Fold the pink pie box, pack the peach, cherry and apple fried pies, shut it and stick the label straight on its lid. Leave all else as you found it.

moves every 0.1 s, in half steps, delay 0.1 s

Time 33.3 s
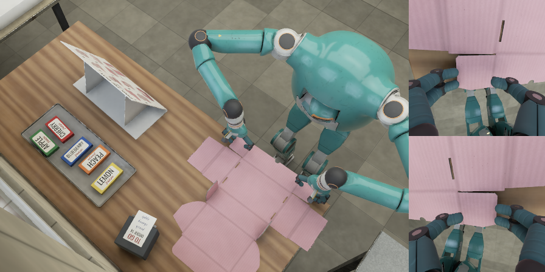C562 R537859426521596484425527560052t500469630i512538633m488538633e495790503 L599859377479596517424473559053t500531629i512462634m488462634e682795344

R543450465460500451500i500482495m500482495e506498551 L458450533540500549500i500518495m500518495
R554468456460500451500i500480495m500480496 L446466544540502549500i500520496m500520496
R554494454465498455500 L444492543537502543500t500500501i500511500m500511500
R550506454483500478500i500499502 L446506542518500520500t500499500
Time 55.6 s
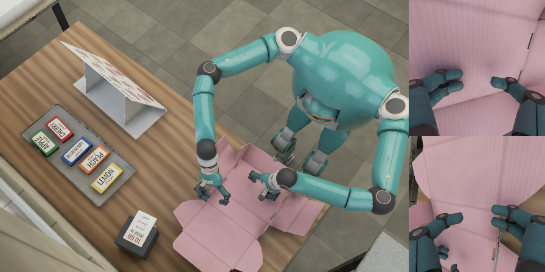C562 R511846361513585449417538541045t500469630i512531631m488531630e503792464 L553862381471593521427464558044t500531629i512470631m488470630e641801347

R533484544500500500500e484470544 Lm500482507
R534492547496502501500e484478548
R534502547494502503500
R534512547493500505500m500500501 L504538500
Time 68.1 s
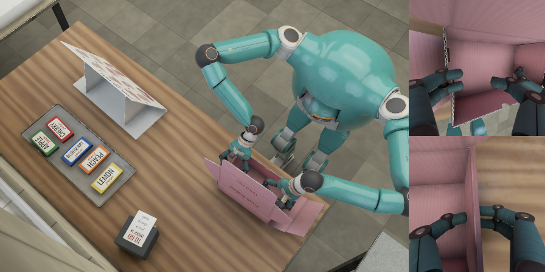C562 R525859396464583458422498562015t500477630i512509628m488509628e502776471 L562846366459591509429462560044t500531629i512470631m488470631e659792343

R496514501
R498516500
R498518500
R498520500
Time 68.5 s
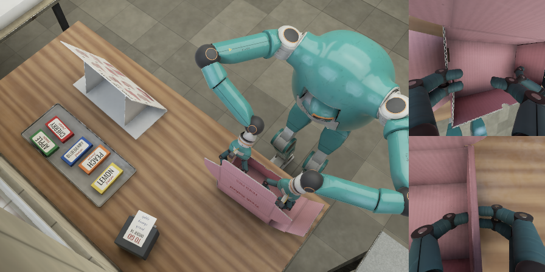C562 R525859396464583458422498562011t500480629i512508629m488508629e502777471 L562846366459591509429462560044t500531629i512470631m488470631e659792343

hold
Rt500514492i500490496
hold
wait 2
R498520502507506505500t500511494i500492497m500493498 L502528502
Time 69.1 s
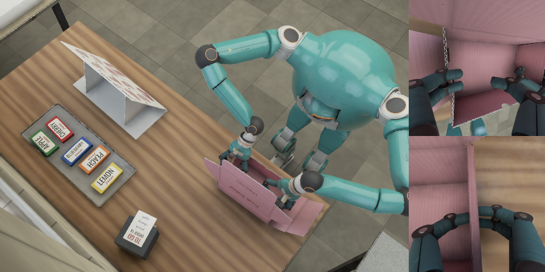C562 R525860396464583457422498562010t500481628i512508629m488508629e502777471 L562846366459591509429462560044t500531629i512470631m488470631e659792343

R498524502513510510500t500510495i500493498m500494499e517500458 L502520502
R498528502511506507500t500508496i500494498m500496499e512506467 L502514502
R498532502t500506498i500495498e506516481 L502510502m500486505
R498534504t500505499 L501512504i500501499m500489504
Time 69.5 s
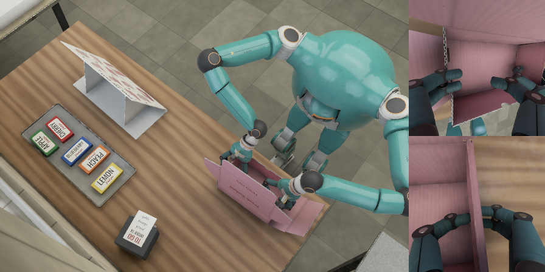C562 R525861396458583463425492566008t500482626i512508629m488508630e504777466 L563845366459591509429462560046t500531629i512469631m488467632e659792343

R498536504t500504500i500495498
R498542504 L502516502m500495502
R498546504 Lm500496502
R498544504 Lm500498502
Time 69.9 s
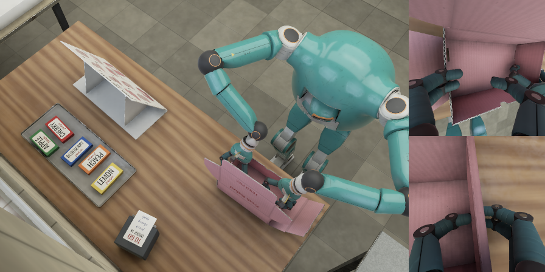C562 R525862396458584465426490566007t500484627i512508629m488509630e505778464 L563845366458590510430461560047t500531629i512470631m488463633e659792343

R496538503t500501500 Lm500501500
Ri500495498 Lm500502500
Lm500502499
Li500498501m500503499
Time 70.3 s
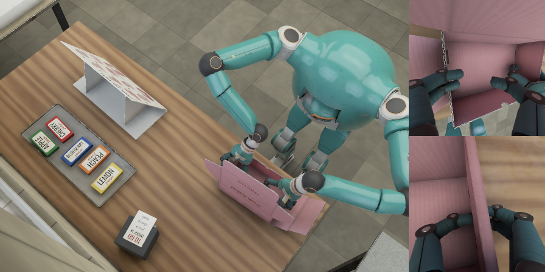C562 R525864396457585468426488567006t500486626i512509630m488509630e505779463 L563845366458590510430461559046t500531629i512472630m488464634e660792343

Li500497502m500503499
R494528503i500495498m500495497 Lm500504498
R494520503t500499501i500496499m500496498 Li500496502
R496512501490492497500
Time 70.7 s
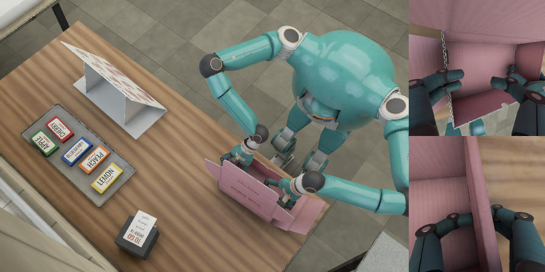C562 R525865396456584468427488567006t500486626i512509630m488509630e506779462 L563845366458590510430461559044t500531629i512472630m488467632e660792343

R496506501489490495500 Li500495503
R496502501489492493500 Lm500501499
R498506502
R500514500 Li500494503
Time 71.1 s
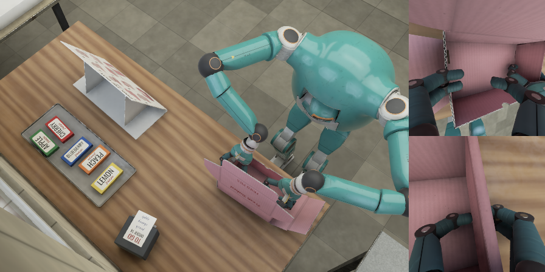C562 R525864396458584466426489566009t500485628i512510631m488511631e505779463 L563845367458590510429461559043t500531629i512472630m488469631e660792343

R500520500493492495500
R500524502
R500530502
R500534502 Li500494502
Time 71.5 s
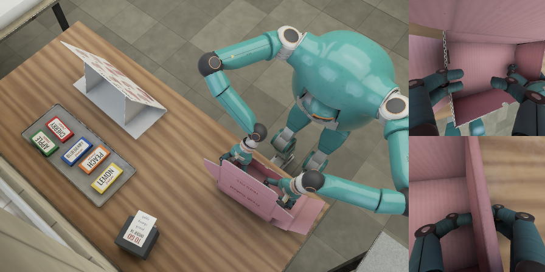C562 R525865396458584465426490566010t500485627i512511631m488512631e505779464 L563845367458590510430460559043t500531629i512471631m488470630e660792343

R500534502
Rt500499500m500494499 Li500493502
hold
hold
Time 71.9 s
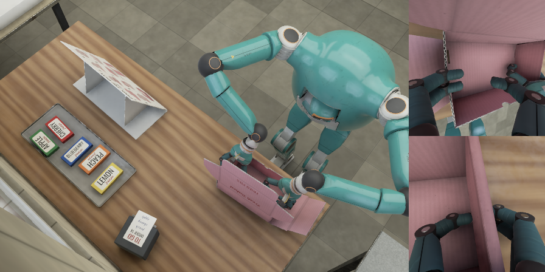C562 R525865396458584465426490566010t500484627i512511631m488512629e505780464 L563845367457590510430460559043t500531629i512471631m488470630e660792343

hold
R500526502 Li500493502
R500518504
R498510504494494497500 Li500492502
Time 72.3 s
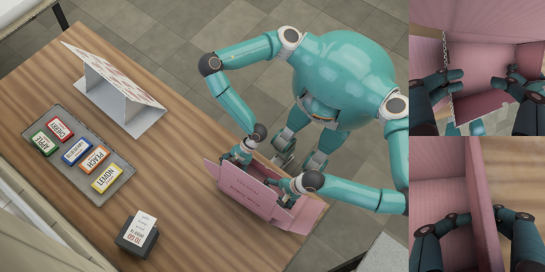C562 R525865396458584465426490566011t500483627i512511631m488512629e505780464 L563845367458590510430461559043t500531629i512471631m488470630e660792343

R498504504t500501500
R500510502
R500516502
R500522502
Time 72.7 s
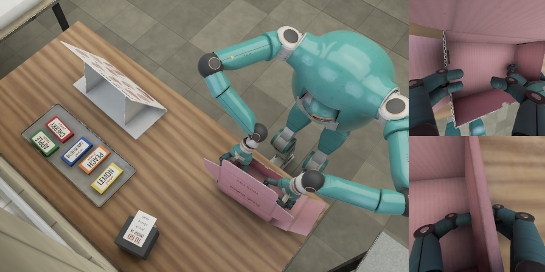C562 R525865396457584466426489566011t500483628i512510631m488511630e505780464 L563845367458590510429461559043t500531629i512471630m488470630e660792343

R500528502e493512511 Li500492503
R500534504
R500540504
R500540504i500495498
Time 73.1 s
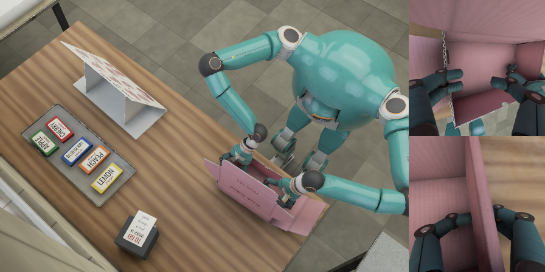C562 R525865396457583465426489566010t500484628i512510631m488511629e505779463 L563845367457590510430460559044t500531629i512470631m488470630e660792343

R500540504
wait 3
R500530504t500501500i500494497
R500520504t500504498i500492496m500491498
R500512504i500491496
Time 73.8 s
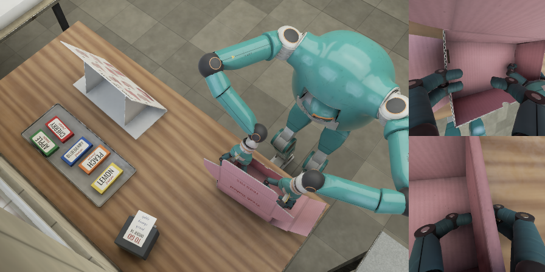C562 R525865396457584466425489566010t500484627i512511631m488511629e505779463 L563845367458590510430461559044t500531629i512470631m488470630e660792343

R500504504
R500508504 Li500494502
R500516502
R500524502493494493500t500502499
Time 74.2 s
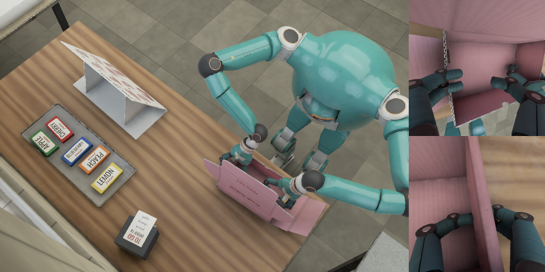C562 R524865396456583466426488566007t500486626i512510631m488510629e505779463 L563845367458590509429461559044t500531629i512470631m488470630e660792343

R500530504
R500536504
R500542504
R500542504
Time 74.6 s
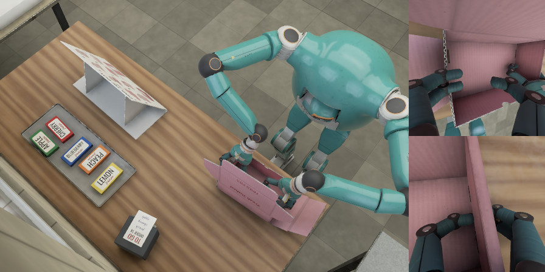C562 R524865396456583466426489567006t500487626i512509630m488511628e505780463 L563845367457590510430460559044t500531629i512470631m488470630e660792343

Rm500492499
hold
Li500495502
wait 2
R500528502495496495500i500496498m500496500
R498516500498498498500t500499500i500499500m500499500e495502505
R498504500t500499500i500501500m500501500e500496504
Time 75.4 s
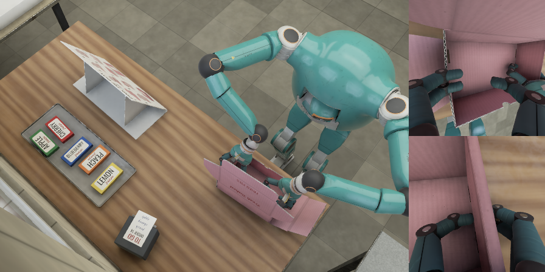C562 R524865396456583467427488567006t500487626i512509630m488510628e505780463 L563845367458590510429461559044t500531629i512470631m488470630e660792343

R498494498496498500500t500497500i500503500m500503500
R498488498494498497500
R498484498493494495500
R498486498489490493500 Lm500500501
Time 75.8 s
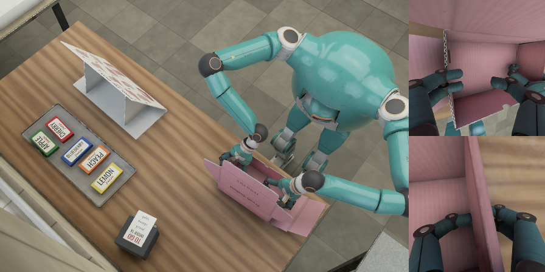C562 R524864396456583465426489567013t500484626i512513631m488514628e505778463 L563845366458590510429461559044t500531629i512470631m488470630e660792343

R500490498485490492500
R502494498489492495500
Ri500495498m500494498
Rt500501499i500494497m500493497 Li500493502
